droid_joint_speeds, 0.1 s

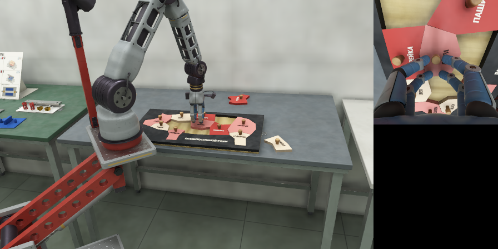R joints -18 33 129 0 19 143, 664 126 40, -1 0 -100, -57 -82 1, 22, tips 19 -18 146, 18 20 146, -18 14 146, -18 -14 146. Torso joints 443. Base. Camera 54 -1172 739, 35 82 -45, 91 -42 -6

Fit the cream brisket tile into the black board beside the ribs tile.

[0.00, -0.25, 0.01, 0.00, 0.24, 0.00, 0.75, 0.000, 0.000, 0.000, 0.000, -0.006, -0.010, 0.000, 0.010, -0.001, 0.000, 0.000, 0.000, 0.000, 0.000, 0.000, 0.00]
